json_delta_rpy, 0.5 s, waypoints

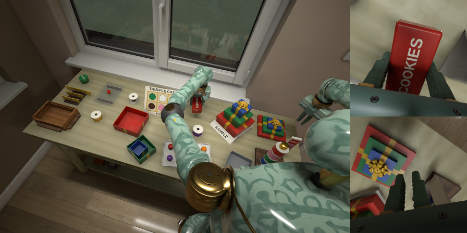R 523 -249 179, -1 1 -100, -82 -57 0, 13. L 643 249 80, -1 0 -100, -7 100 0, 54. Base. Camera -63 334 853, 61 3 -79, 11 -99 6

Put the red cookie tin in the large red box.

{"right": {"position": {"x": -0.9, "y": 0.2, "z": 0.1}, "rotation": {"roll": 0.0, "pitch": 0.0, "yaw": 0.5}}, "left": {"position": {"x": -116.2, "y": 47.0, "z": 40.0}, "rotation": {"roll": 0.4, "pitch": 0.4, "yaw": -0.1}, "grip": 0.45}, "base": {"forward": 0.0, "left": 0.1, "turn_left": 0.0}}
